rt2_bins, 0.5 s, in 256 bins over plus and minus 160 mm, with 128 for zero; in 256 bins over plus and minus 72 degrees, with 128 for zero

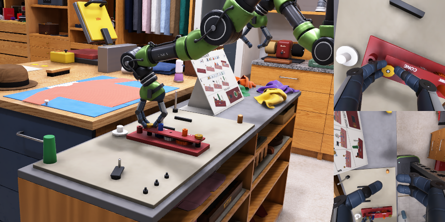R 364 -322 324, -5 0 -100, -100 -4 5, 25, tips 0 -22 129, 12 21 131, -12 21 131. L 565 177 72, 1 1 -100, -96 -28 -2, 16, tips 0 17 144, 12 -13 146, -12 -18 146. Base. Camera -112 1282 480, 47 -84 -27, -87 -50 5

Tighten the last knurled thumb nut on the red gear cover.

0 128 128 128 128 128 128 204 128 128 128 128 128 128 128 128 128 128 128 128 128 128 128 204 128 147 135 128 114 132 128 110 133 128 128 128
